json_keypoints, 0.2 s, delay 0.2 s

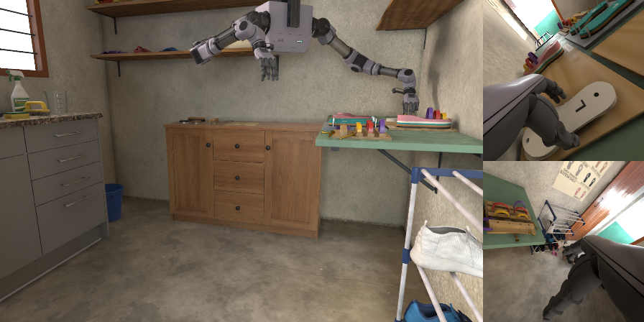R 412 -311 1102, 0 0 -100, 100 0 0, 96, tips 15 -12 123, 26 105 124, 5 106 125, -16 106 122, -40 102 103. L 387 602 898, 1 -1 -100, -76 65 -2, 73, tips 15 -2 124, 24 -90 125, 5 -91 125, -11 -40 66, -27 -38 60. Base. Camera 1718 -998 1049, -90 38 -22, 39 92 0
{"right": {"points": [411.6, -310.5, 1222.4, 353.7, -310.5, 1102.4, 469.7, -310.5, 1102.4], "thumb": [15.0, -12.1, 123.1], "index": [25.9, 105.4, 124.4], "middle": [5.0, 106.3, 125.3], "ring": [-16.1, 106.2, 121.7], "little": [-39.7, 102.0, 103.2]}, "left": {"points": [385.5, 604.0, 1017.8, 351.3, 632.4, 897.0, 422.5, 572.0, 898.7], "thumb": [14.9, -2.3, 124.4], "index": [24.5, -90.3, 125.3], "middle": [5.0, -91.0, 125.4], "ring": [-11.3, -39.9, 65.6], "little": [-27.0, -37.6, 59.6]}, "base": [0.0, 0.0, 0.000]}

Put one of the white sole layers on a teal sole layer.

{"right": {"points": [411.6, -310.4, 1222.4, 353.6, -310.4, 1102.4, 469.6, -310.5, 1102.4]}, "left": {"points": [385.3, 603.3, 1010.6, 351.5, 631.6, 889.8, 421.9, 571.9, 891.4], "thumb": [14.9, -3.4, 124.4], "index": [24.5, -89.2, 125.3], "middle": [5.0, -89.9, 125.4], "ring": [-11.5, -39.9, 65.7], "little": [-27.2, -37.7, 59.1]}, "base": [0.1, 0.1, 0.000]}
